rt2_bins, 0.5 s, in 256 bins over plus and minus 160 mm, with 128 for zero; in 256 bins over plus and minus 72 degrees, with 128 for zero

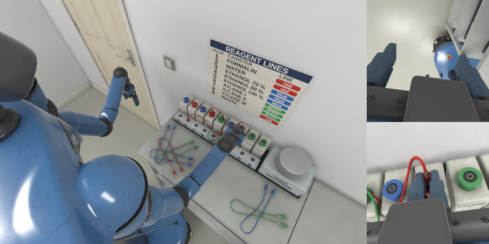R 710 -253 177, 88 0 -47, 0 -100 0, 11. L 501 427 161, 0 0 -100, 0 -100 0, 94. Base. Camera 108 -391 1065, 41 39 -82, 62 -78 -6

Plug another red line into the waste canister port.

0 128 128 128 128 128 127 164 128 128 128 128 128 128 0 128 128 128
